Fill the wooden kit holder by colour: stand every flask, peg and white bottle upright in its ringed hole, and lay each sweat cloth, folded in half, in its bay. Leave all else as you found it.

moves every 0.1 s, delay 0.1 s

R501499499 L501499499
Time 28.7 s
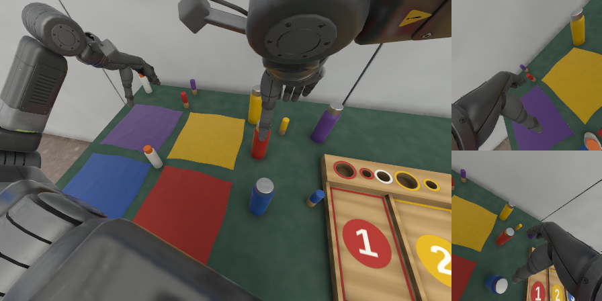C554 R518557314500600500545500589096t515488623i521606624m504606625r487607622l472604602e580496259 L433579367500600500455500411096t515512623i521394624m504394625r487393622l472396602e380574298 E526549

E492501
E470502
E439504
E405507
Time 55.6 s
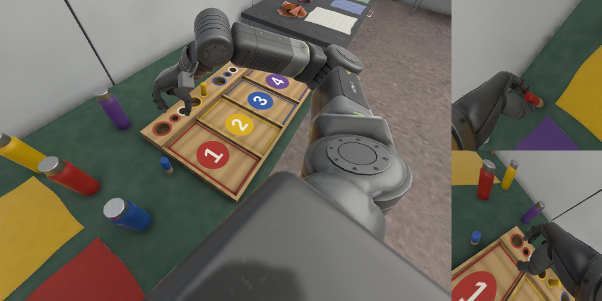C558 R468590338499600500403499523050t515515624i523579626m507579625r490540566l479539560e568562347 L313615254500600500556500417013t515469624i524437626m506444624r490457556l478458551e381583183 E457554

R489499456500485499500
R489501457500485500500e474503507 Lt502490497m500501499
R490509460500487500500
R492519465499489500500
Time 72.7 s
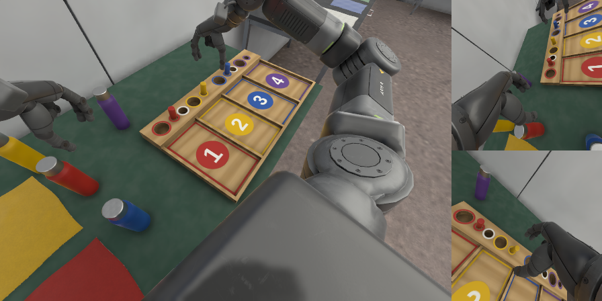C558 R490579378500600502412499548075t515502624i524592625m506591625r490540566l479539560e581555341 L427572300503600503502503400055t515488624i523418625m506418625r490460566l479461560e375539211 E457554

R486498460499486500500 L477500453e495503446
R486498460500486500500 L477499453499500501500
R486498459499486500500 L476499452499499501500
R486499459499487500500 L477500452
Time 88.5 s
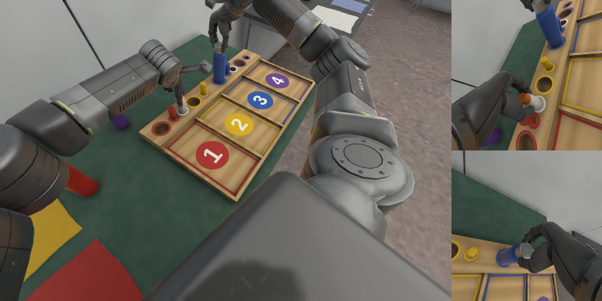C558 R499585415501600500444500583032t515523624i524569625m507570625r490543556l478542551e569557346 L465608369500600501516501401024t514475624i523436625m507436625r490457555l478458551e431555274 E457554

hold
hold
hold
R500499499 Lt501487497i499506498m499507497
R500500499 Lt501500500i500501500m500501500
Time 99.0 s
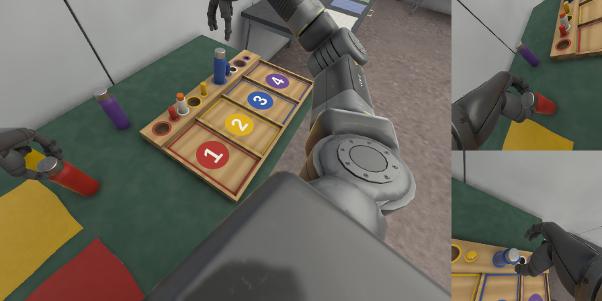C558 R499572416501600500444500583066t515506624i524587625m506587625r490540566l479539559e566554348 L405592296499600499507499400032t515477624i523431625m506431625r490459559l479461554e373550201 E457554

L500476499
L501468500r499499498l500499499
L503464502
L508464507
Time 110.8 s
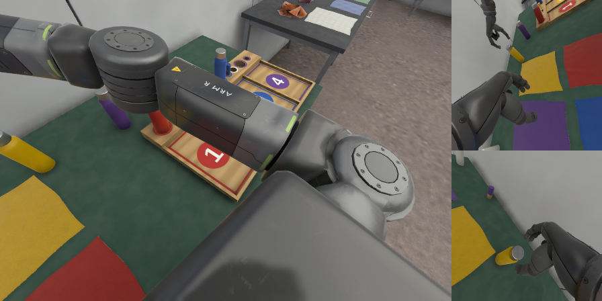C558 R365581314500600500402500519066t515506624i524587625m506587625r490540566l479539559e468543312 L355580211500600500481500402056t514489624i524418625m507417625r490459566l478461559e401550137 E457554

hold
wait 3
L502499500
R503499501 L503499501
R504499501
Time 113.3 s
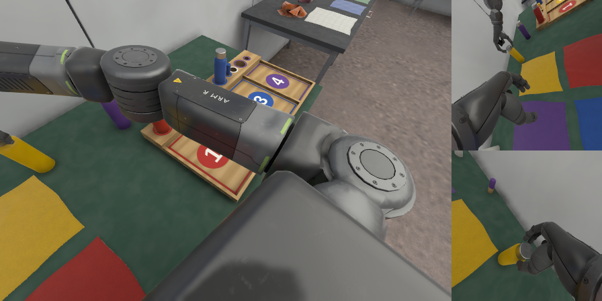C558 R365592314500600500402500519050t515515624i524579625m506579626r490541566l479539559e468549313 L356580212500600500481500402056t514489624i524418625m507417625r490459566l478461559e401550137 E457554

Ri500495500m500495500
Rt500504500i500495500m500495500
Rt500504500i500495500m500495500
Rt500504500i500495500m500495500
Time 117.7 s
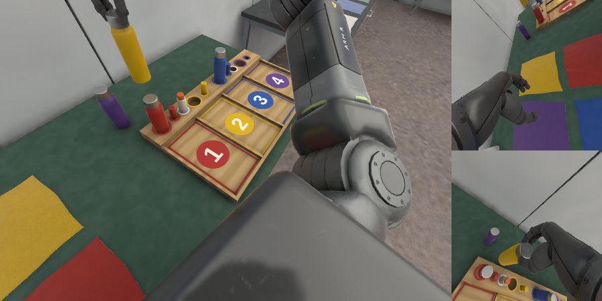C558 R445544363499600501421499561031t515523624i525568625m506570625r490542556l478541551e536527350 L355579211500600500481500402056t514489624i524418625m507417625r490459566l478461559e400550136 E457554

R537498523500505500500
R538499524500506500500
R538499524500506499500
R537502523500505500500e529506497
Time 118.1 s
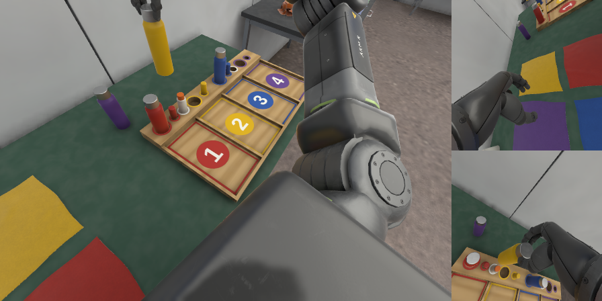C558 R460544372499600501426499568031t515523624i525568625m506570625r490542556l478541551e548530350 L355579211500600500481500402056t514489624i524418625m507417625r490459566l478461559e400550136 E457554

R534509521500504500500e527508497
R529517518500504500500e526513497
R520529513e523515497
R512537507
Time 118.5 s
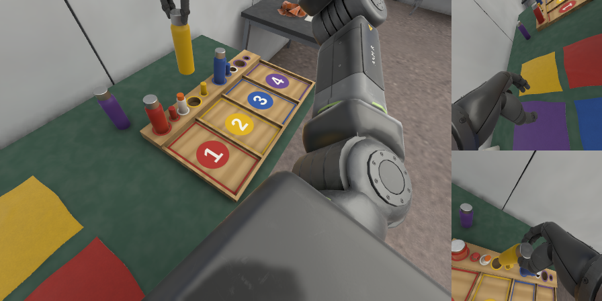C558 R473550381499600501431499572031t515523624i525568625m506570625r490542556l478541551e559534349 L355580211500600500481500402056t514489624i524418625m507417625r490459566l478461559e400550136 E457554

R505540503
R501539501
R500536500i497486496r499501499
R500529499
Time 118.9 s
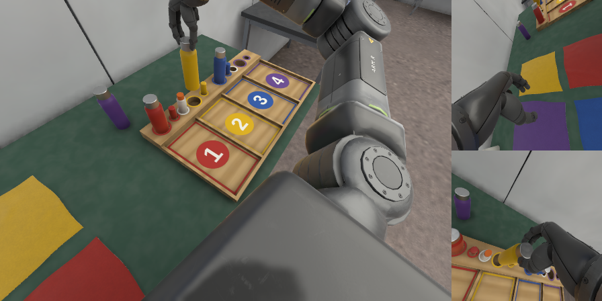C558 R475567382500600501431499572031t515523624i525568625m506570625r490542556l478541551e566541348 L355579211500600500481500402056t514489624i524418625m507417625r490459566l478461559e400550136 E457554

R500521499
R501511500
R501504500
hold
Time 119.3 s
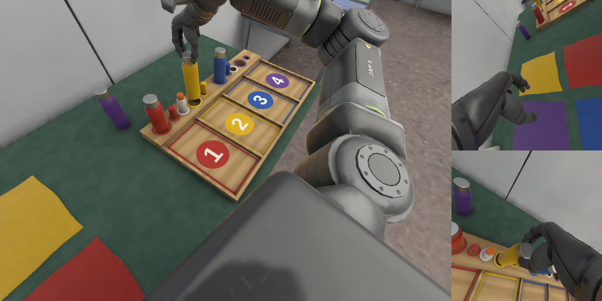C558 R475576382500600500431499572031t515523624i524568625m506570625r490543556l478542551e568545348 L355579211500600500481500402056t514489624i524418625m507417625r490459566l478461559e400550136 E457554

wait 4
R499498500
hold
hold
hold
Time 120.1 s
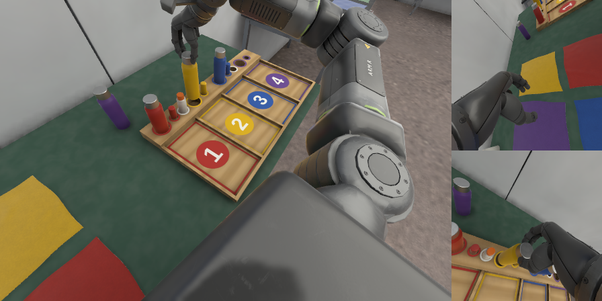C558 R475576382500600501431499572031t515523624i524568625m506570625r490543556l478542551e567545348 L355579211500600500481500402056t514489624i524418625m507417625r490459566l478461559e400550136 E457554

R501501500
R501504500
R501508500
R500510500499500500500
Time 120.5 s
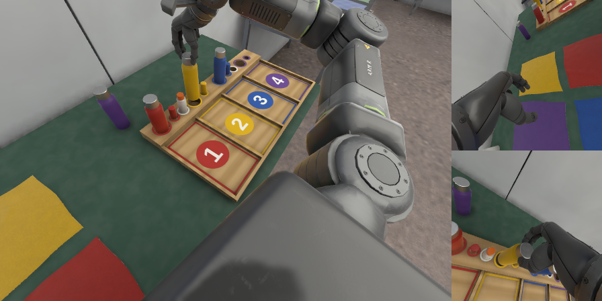C558 R475577382500600501431499572031t515523624i524568625m506570625r490543556l478542551e568545348 L355579211500600500481500402056t514489624i524418625m507417625r490459566l478461559e400550136 E457554

R500509500
R500507501
R501505500
R501505500
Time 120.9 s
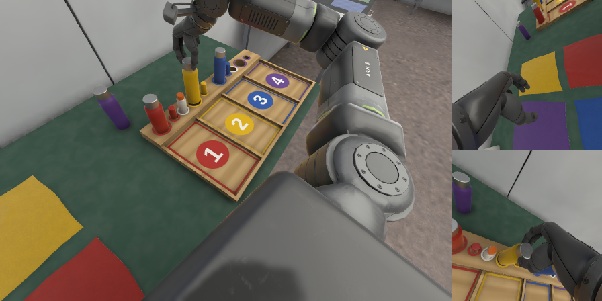C558 R475581382500600500431500572031t515523624i524568625m506570625r490543556l478542551e568547348 L355579211500600500481500402056t514489624i524418625m507417625r490459566l478461559e400550136 E457554

R501504500
R500504500
R500503500e502497499
R500502500t501526492m501486495
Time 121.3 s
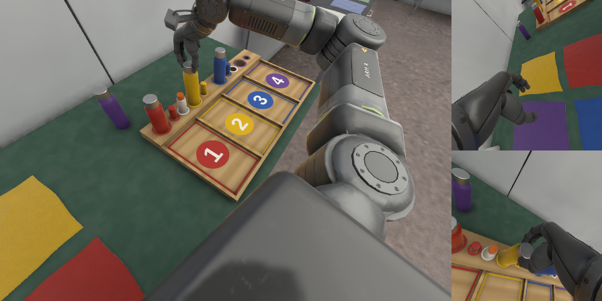C558 R475584382500600500431500572031t515523624i524568625m506570625r490543556l478542551e568547348 L355579211500600500481500402056t514489624i524418625m507417625r490459566l478461559e400550136 E457554

hold
hold
hold
R501499500
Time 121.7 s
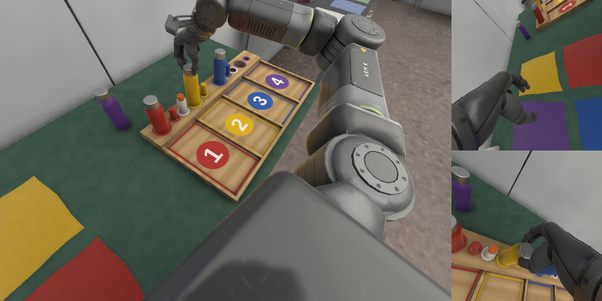C558 R474586382500600500431500572031t515523624i524568625m507570625r490543556l478542551e568547348 L355580211500600500481500402056t514489624i524418625m507417625r490459566l478461559e400550136 E457554

R501501500
R501504500
R501506499
R501506499
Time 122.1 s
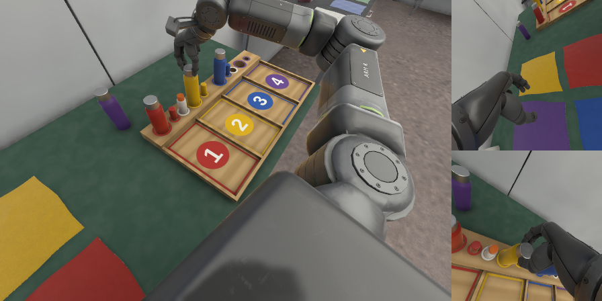C558 R474587382500600500431500572031t515523624i524568625m507570625r490543556l478542551e568548348 L355580211500600500481500402056t514489624i524418625m507417625r490459566l478461559e400550136 E457554

R500506500
R500505500
R501503500
R501500500
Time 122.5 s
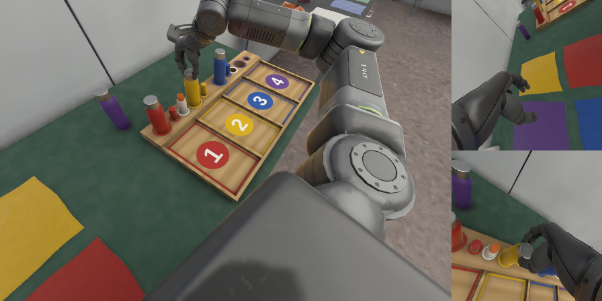C558 R474590382500600500431500572031t515523624i524568625m507570625r490543556l478542551e568549348 L355580211500600500481500402056t514489624i524418625m507417625r490459566l478461559e400550136 E457554

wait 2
R500500500t501513497i498493498m500493498
Rt500501500i500499500m500499500
Rt500499500i500501500m500501500
Rt500499500i500502500m500502500
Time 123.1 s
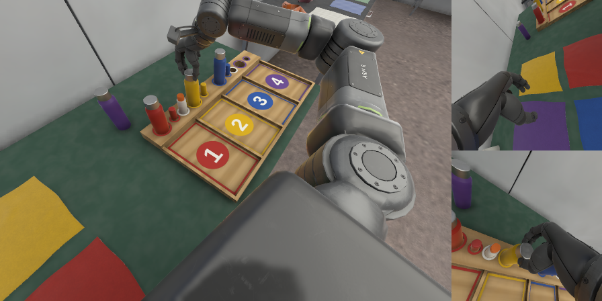C558 R474590382500600500431500572035t514520624i524569625m507571626r490543556l478542551e568549348 L355580211500600500481500402056t514489624i524418625m507417625r490459566l478461559e400550136 E457554

Rt500499500i500503500m500502500
Rt500498500i500503500m500503500
Rt500493500i500508500m500508500r500499504l500499502
Rt501491500i500510500m500510500l500498505
Rr500498507l500499504
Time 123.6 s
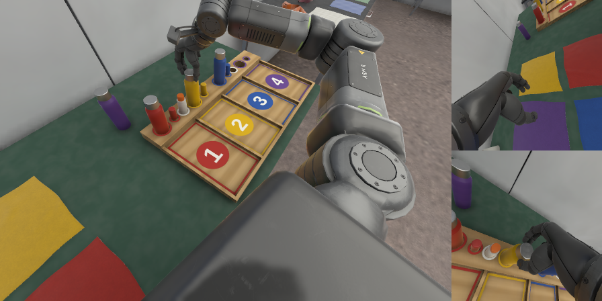C558 R474590382500600500431500572045t514516624i524575625m507577626r490542558l478541552e568549348 L355580211500600500481500402056t514489624i524418625m507417625r490459566l478461559e400550136 E457554

Rt500497500
Ri499502500r500500503l501500502
Rm499500500r500500502
Rr500500502l500500502
Rr500500502l500500502
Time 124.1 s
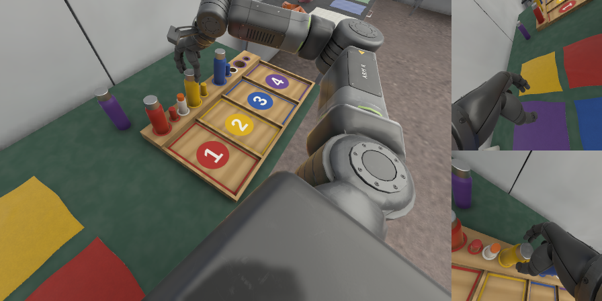C558 R474590382500600500431500572056t515511624i523582625m506583626r490541564l478540557e568549348 L355580211500600500481500402056t514489624i524418625m507417625r490459566l478461559e400550136 E457554

Rr500500502
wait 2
R501496500l501499501
R501492500
R501485500
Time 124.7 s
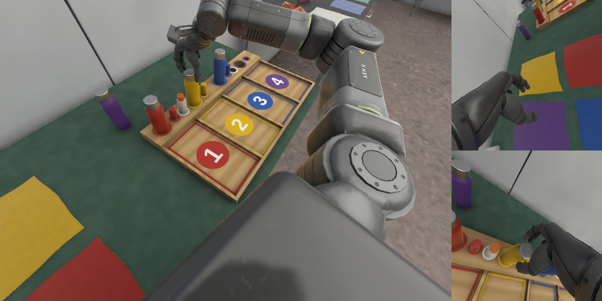C558 R474589382500600500431500572056t515511624i523582625m506582626r490541566l479539559e568549348 L355580211500600500481500402056t514489624i524418625m507417625r490459566l478461559e400550136 E457554

R501480501
R500476501
R500477500
R500477500
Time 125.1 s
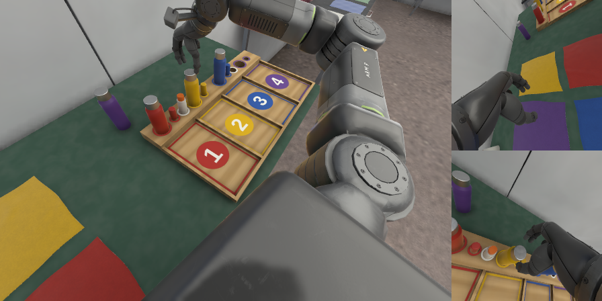C558 R474580382500600500431500572056t515511624i523582625m506582626r490541566l479539560e567546348 L355580211500600500481500402056t514489624i524418625m507417625r490459566l478461559e400550136 E457554

R500478500
R501483500
R501490500
R501495501
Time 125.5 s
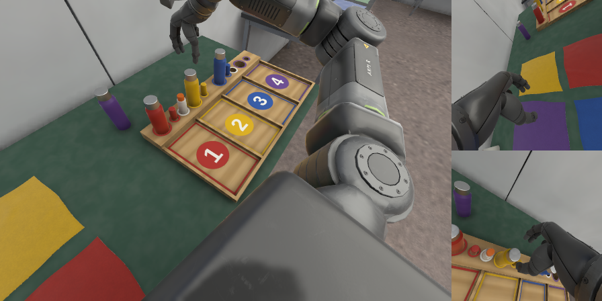C558 R474573382500600500431500572056t515511624i523582625m506582626r490541566l479539560e566545348 L355580211500600500481500402056t514489624i524418625m507417625r490459566l478461559e400550136 E457554

hold
hold
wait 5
B498501501
B491505504
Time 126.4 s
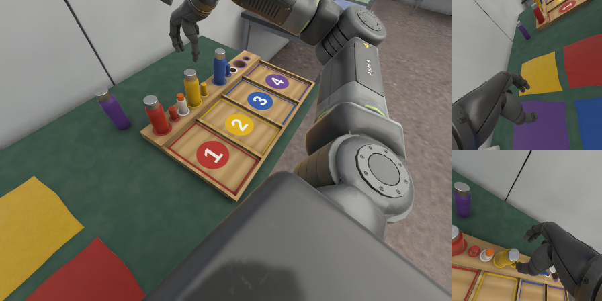C558 R474573382500600500431500572056t515511624i523582625m506582626r490541566l479539560e566544348 L355580211500600500481500402056t514489624i524418625m507417625r490459566l478461559e400550136 E457554

B482511507
B473516511
R501496495 B464521515
B456525518
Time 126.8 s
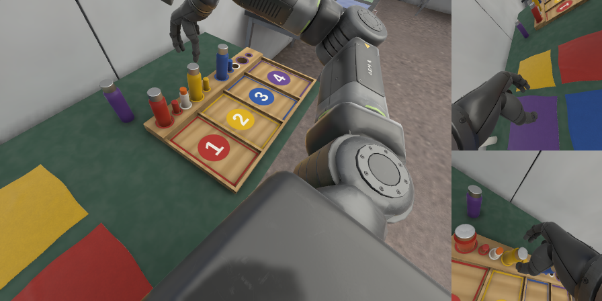C558 R475573382500600499431500572056t515511624i523582625m506582626r490541566l479539560e567544348 L355580211500600499481499402056t514489624i524418625m507417625r490459566l478461559e399550138 E457554

B450529520
B446531522
B442533523
B442533523
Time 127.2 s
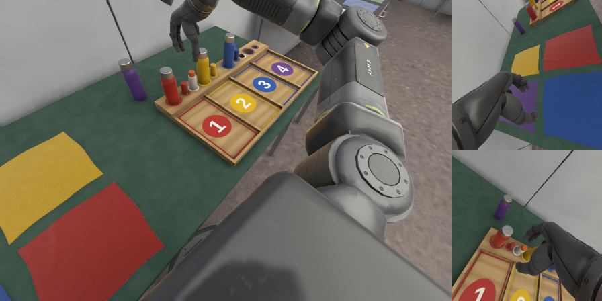C558 R475573382500600500431500572056t515511624i523582625m506582626r490541566l479539560e567544351 L355580211500600500481500402056t514489624i524418625m507417625r490459566l478461559e399550140 E457554

B442533524
B444531523
B448529521
B454527519
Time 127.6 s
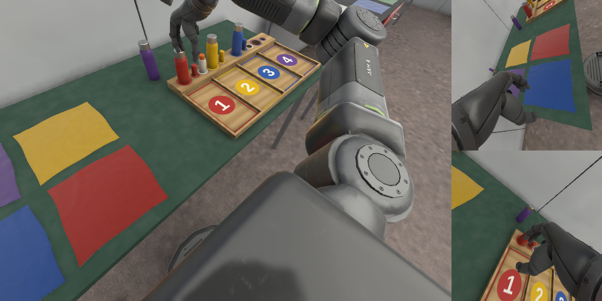C558 R474573383500600500431500572056t515511624i523582625m506582626r490541566l479539560e566544352 L355580212500600500481500402056t514489624i524418625m507417625r490459566l478461559e399550141 E457554

B459524517
B467519513
B476514510
B486509506
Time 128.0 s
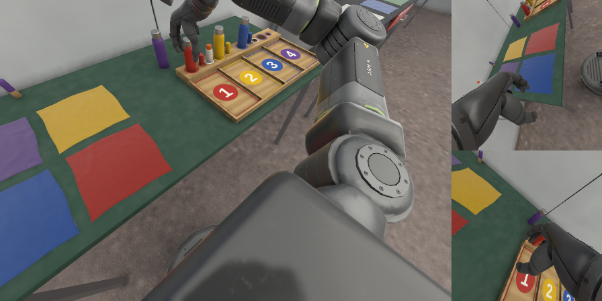C558 R474572383500600500431500572056t515511624i523582625m506582626r490541566l479539560e566544351 L355580212500600500481500402056t514489624i524418625m507417625r490459566l478461559e399550140 E457554

hold
hold
hold
hold
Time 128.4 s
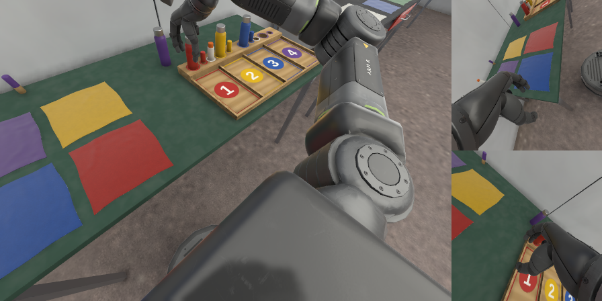C558 R474573383500600499431500572056t515511624i523582625m506582626r490541566l479539560e566544348 L355580212500600499481499402056t514489624i524418625m507417625r490459566l478461559e400550136 E457554

hold
R501498498
hold
hold
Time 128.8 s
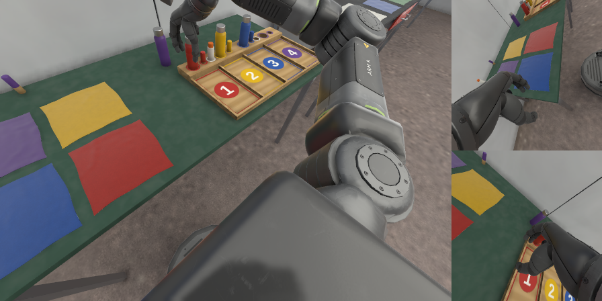C558 R474573382500600500431500572056t515511624i523582625m506582626r490541566l479539560e566544348 L355580211500600500481500402056t514489624i524418625m507417625r490459566l478461559e400550137 E457554

hold
E510501
E535502
E568505
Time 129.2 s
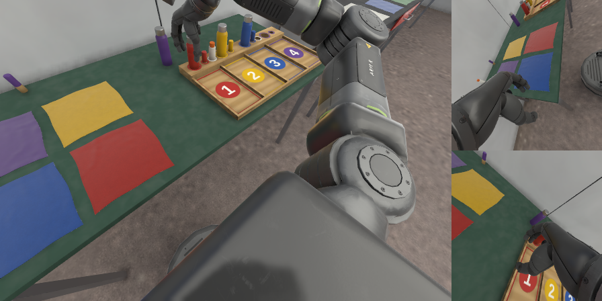C558 R477573383500600500432500573056t515511624i523582625m506582626r490541566l479539560e568544347 L354580214500600500479500402056t514489624i524418625m507417625r490459566l478461559e398550138 E458554

E600507
E618508
E620508
E603507
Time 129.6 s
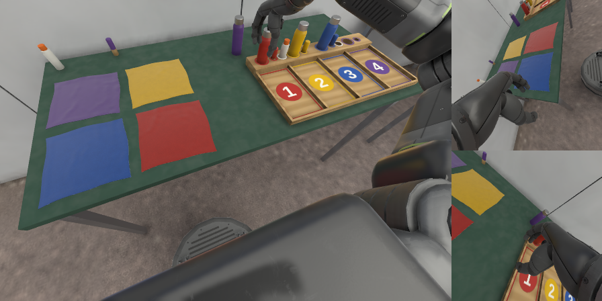C561 R539572379500600500467500594056t515511624i523582625m506582626r490541566l479539560e608543309 L359579273500600500441500419056t514489624i524418625m507417625r490459566l478461559e368549186 E482556

E572505
hold
hold
hold
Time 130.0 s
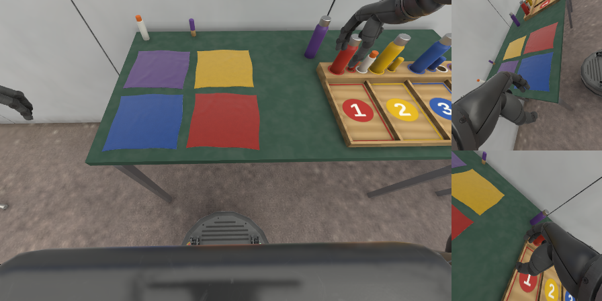C562 R580572360500600500497500600056t515511624i523582625m506582626r490541566l479539560e625543273 L377579313500600500420500440056t514489624i524418625m507417625r490459566l478461559e360549228 E499557

hold
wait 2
R500499500m500499500 L501499500i500501500m500501500
R497500500500498500500t500502500i500499500m500498499 L505500500500501500500t501498500
R494501501500496500500t501511499i500495500m500495499r500500498l500500499 L511501501500502500500t501489499i500505500m500505499r500500499l501500499
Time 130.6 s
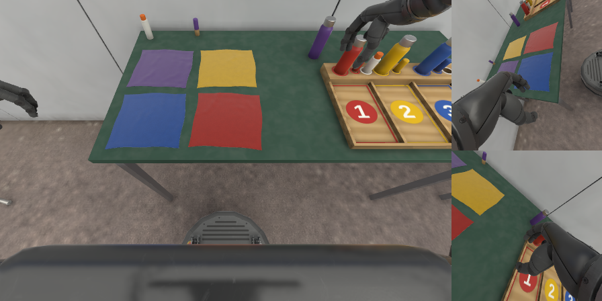C562 R581571359500600500498500600056t515511624i523582625m506582626r490541566l479539560e626543271 L378579315500600500419500441056t514489624i524418625m507418625r490459566l478461559e360549229 E500557

R487503503500493500500t500502500i500499500m500499500r500499500l500501500 L520502502500503500500t501498500i500501500m500501500r500500501l501500500
R481505505500490500500t501511499i500494500m500494499r500500498l500500499 L529503504500505500500t501489499i499506500m500506499r500500499l500500499
R476506506500486500500t500497500i501500500m500501500r500500501l500500501 L537504505500506500500t500503500i500499500m500500501r500500501l500500501
R473507506500484500500 L542505506500507500500
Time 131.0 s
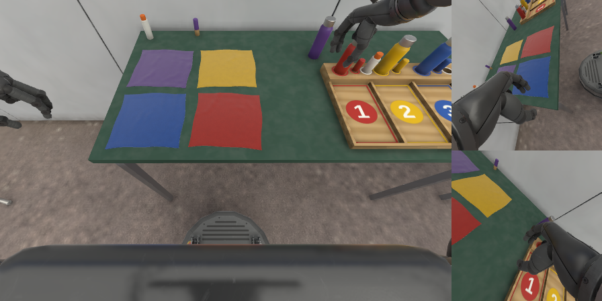C562 R573574361500600500483500598042t516520624i524577625m506577625r490540565l478539559e624544275 L390581316500600500415499447042t516480624i523423625m506423625r490459565l479461559e359548232 E500557

R471507507500484500500i500502500 L544505505500508500500m500498500
R471507507500484501500 L544506505500508500500i500499500
R471507506500484501500 L544506505500507499500
R471506506501484500500e488501516 L544505505500507499500
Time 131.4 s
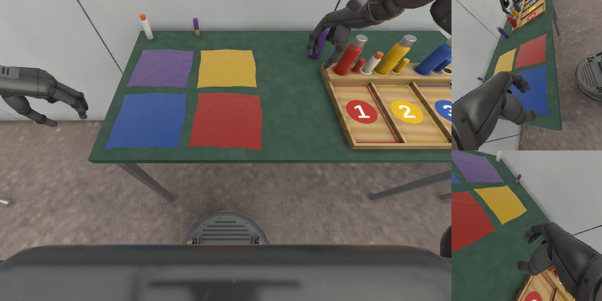C562 R563576364500600500463500593050t515515624i524579625m506580625r490540566l478539560e620545281 L406583318499600499410499456049t515485624i524421625m507421625r490459566l479461560e359548237 E500557

R470507506501484500500e487499516 L544505505501508500500
R471506506500484500500e485502518 L544505505501508500500
R471507506500484500500e484505518 L544506505500507499500
R471507506500484500500 L544506505500507499500
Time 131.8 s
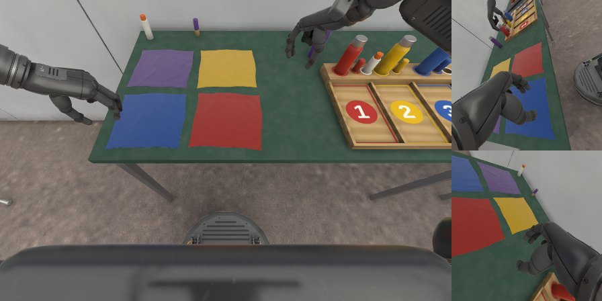C562 R550579366500600500442501581050t515515624i524579625m506580625r490540566l478539560e615545288 L424586320499600500406499466049t515485624i524421625m507421625r490459566l479461560e360549248 E500557

R471506506500484501500 L544505505500508500500
R471507505500484501500 L543505504500508500500e510500535
R471506506501484500500 L544505504501508500500
R471506506501484500500 L543504504501507500500
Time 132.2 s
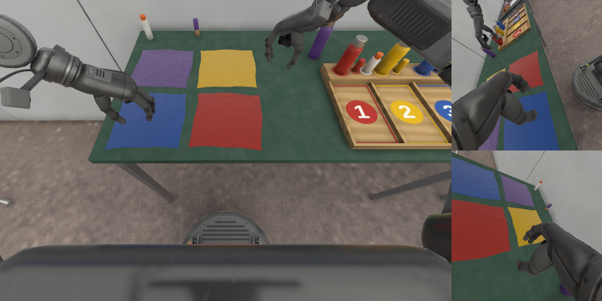C562 R537583369500600499424500565050t515515624i524579625m506580625r490540566l478539560e607548296 L442589322499600499403499477049t515485624i524421625m507421625r490459566l479461560e364550263 E500557

R471506505500484500500 L545505504500507499500
R471506505500484500500 L544505505500507499500
R470507506500484500500 L544506504500508500500e522501537
R471507506500484501500e470503516 L543505504501508500500e525500536
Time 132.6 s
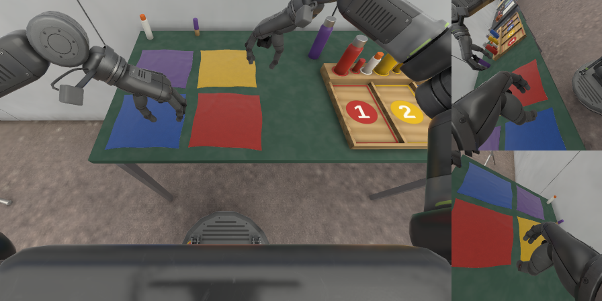C562 R525586372500600499411501546050t515515624i524579625m506580625r490540566l478539560e596551303 L461591324500600499401500487049t515485624i524421625m507421625r490459566l479461560e372551279 E500557

R471507506501484501500 L544505505501507499500e527502534
R472507505501484500500 L544505505501507499500e530503533
R473513504500484500500 L543508504500508500500e534504533
R475516505500484500500 L542510504500508500500e533506529
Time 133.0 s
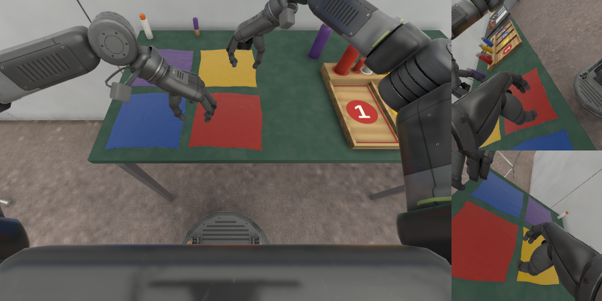C562 R511591375500600500402500520050t515515624i524579625m506580625r490540566l478539560e579553311 L482594326500600500400500500049t515485624i524421625m507421625r490459566l479461560e388552297 E500557

R478524504500488500500 L538517504500506500500e531509524
R479531503501493500500 L534524503501505499500
R486538502501497500500 L525532502501503499500
R492541501 L517537501
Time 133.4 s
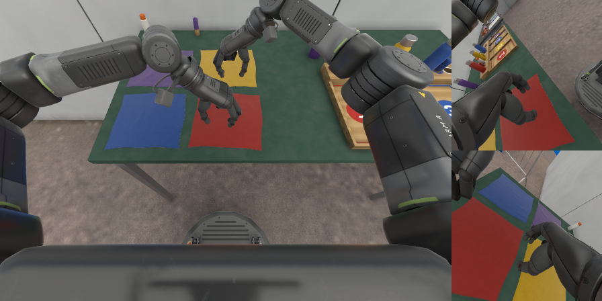C562 R503601377500600499400500508050t515515624i524579625m506580625r490540566l478539560e570557313 L495603327500600500400500508049t515485624i524421625m507421625r490459566l479461560e397555304 E500557

R497540500 L508537500
R499535499 L503533499
R501524499 L501522499
R500514498 L500513499e502504500
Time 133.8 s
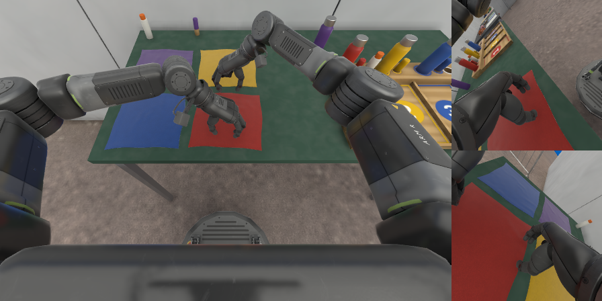C562 R502618378500600500400500508050t515515624i524579625m506580625r490540566l478539560e565566313 L498618328500600500400500508049t515485624i524421625m507421625r490459566l479461560e402563305 E500557

R500505499 L500506499
hold
R501499499
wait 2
R500500499 L500500499
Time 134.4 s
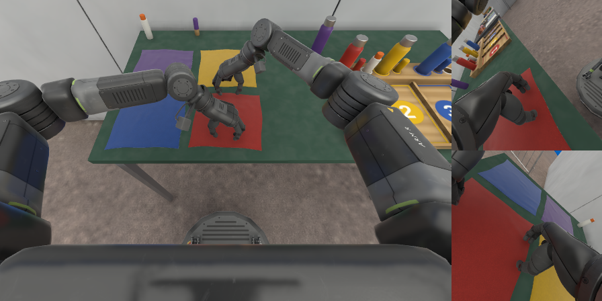C562 R502620378500600500400500508050t515515624i524579625m506580625r490540566l478539560e565568313 L498620328500600500400500508049t515485624i524421625m507421625r490459566l479461560e402565305 E500557

R500502498 L500502499
R500504498 L500505499
R500506499 L500506498
R500506499 L500506498
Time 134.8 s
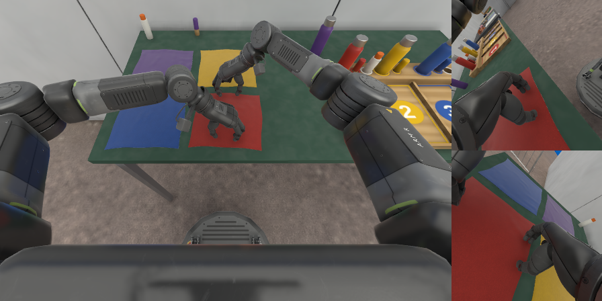C562 R502623378500600500400500508050t515515624i524579625m506580625r490540566l478539560e565569312 L498622328500600500400500508049t515485624i524421625m507421625r490459566l479461560e402566305 E500557

R500506498 L500506498
R500504498 L500505499
R501503498 L500504499
R500501499
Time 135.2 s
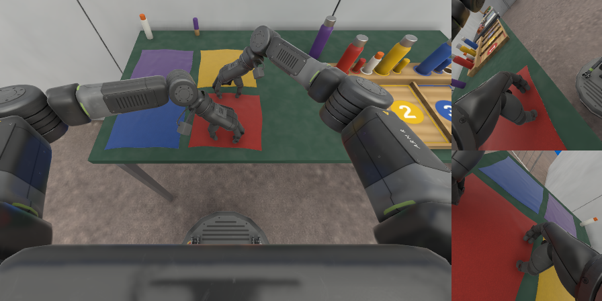C562 R502625377500600500400500508050t515515624i524579625m506580625r490540566l478539560e564570312 L498625328500600500400500508049t515485624i524421625m507421625r490459566l479461560e402567305 E500557

hold
R500499499
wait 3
R501498498
hold
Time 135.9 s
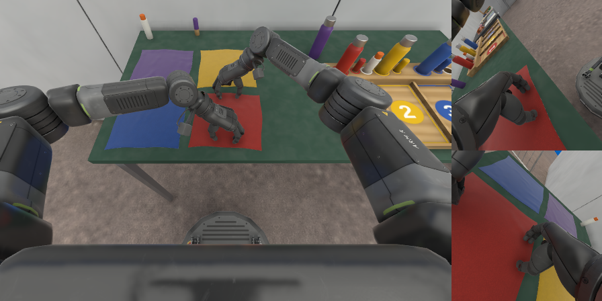C562 R502625377500600500400500508050t515515624i524579625m506580625r490540566l478539560e564570312 L497625328500600500400500508049t515485624i524421625m507421625r490459566l479461560e402567305 E500557

hold
hold
R500499498
R500500498 L501500499
L501501499
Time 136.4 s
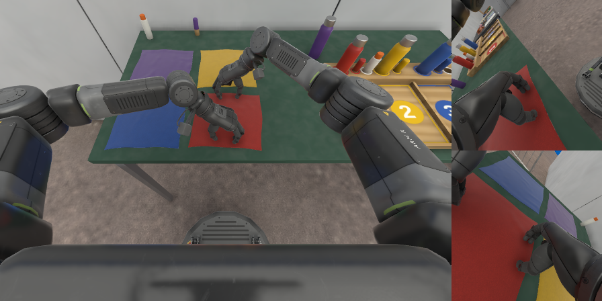C562 R502625377500600500400500508050t515515624i524579625m506580625r490540566l478539560e565570312 L498625328500600500400500508049t515485624i524421625m507421625r490459566l479461560e402567305 E500557

R500500499
L500500499
hold
hold
hold
